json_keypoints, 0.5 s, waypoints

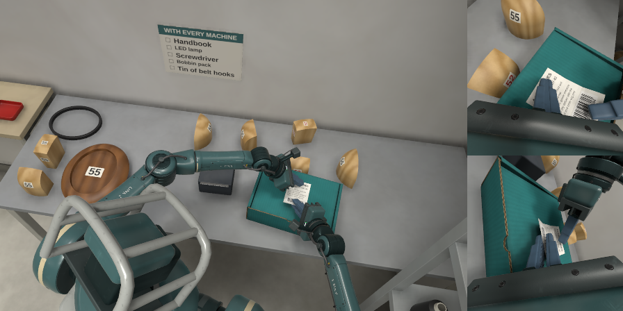R 531 -201 932, 62 66 -43, 50 8 86, 6. L 619 -181 925, 35 -61 -71, -87 -49 -2, 0. Base. Camera -63 -254 1964, 53 25 -81, 45 -89 2
{"right": {"points": [456.9, -279.8, 983.6, 524.8, -202.0, 921.1, 537.8, -199.8, 943.3]}, "left": {"points": [576.5, -108.2, 1010.7, 610.2, -185.7, 925.0, 627.7, -176.0, 925.3]}, "base": [0.0, 0.0, 0.000]}

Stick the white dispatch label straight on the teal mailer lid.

{"right": {"points": [439.0, -282.3, 995.1, 506.0, -204.5, 931.4, 520.3, -202.1, 955.6]}, "left": {"points": [576.8, -109.7, 1005.2, 609.4, -186.2, 918.1, 627.1, -176.4, 918.4]}, "base": [0.1, -0.2, 0.000]}
